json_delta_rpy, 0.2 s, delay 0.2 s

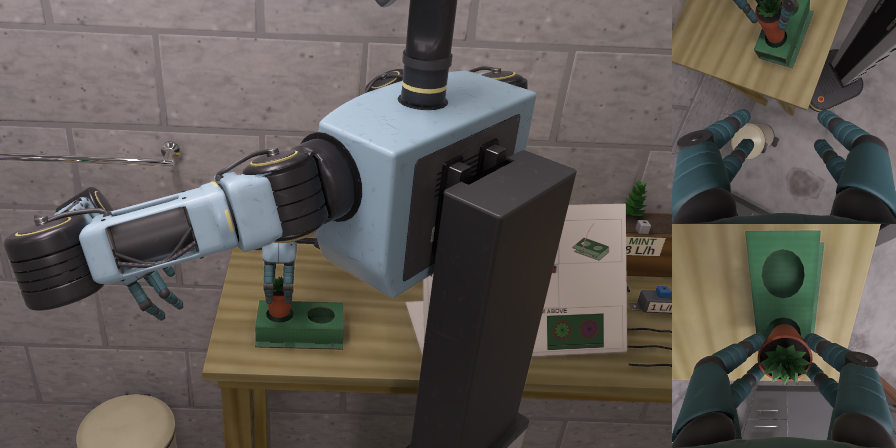R 351 5 106, 0 0 -100, -72 70 0, 39, tips 19 -27 131, 19 29 131, -19 31 131, -19 -29 131. L 413 224 172, -11 -48 -87, -90 42 -11, 70, tips 19 43 131, 19 -43 131, -19 -43 131, -19 43 131. Base. Camera -484 728 927, 59 -62 -52, -71 -71 4

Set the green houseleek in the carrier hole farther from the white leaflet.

{"right": {"position": {"x": -0.3, "y": 0.5, "z": -12.7}, "grip": 0.22}, "left": {"grip": 0.63}}
